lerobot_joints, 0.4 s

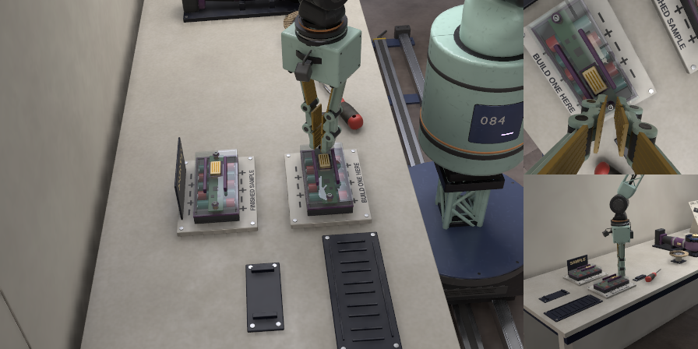R joints 51 24 126 0 31 167, 388 -451 72, -1 0 -100, -62 -78 0, 14. Torso joints 39. Camera 1418 -556 933, -74 -1 -68, 4 100 -6
{"j1.pos": 51.4, "j2.pos": 23.7, "j3.pos": 126.1, "j4.pos": -0.3, "j5.pos": 30.6, "j6.pos": 167.4, "grip.pos": 8, "t1.pos": 38.6}

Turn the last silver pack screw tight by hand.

{"j1.pos": 51.4, "j2.pos": 23.4, "j3.pos": 125.9, "j4.pos": -0.3, "j5.pos": 31.0, "j6.pos": 167.2, "grip.pos": 13, "t1.pos": 38.6}
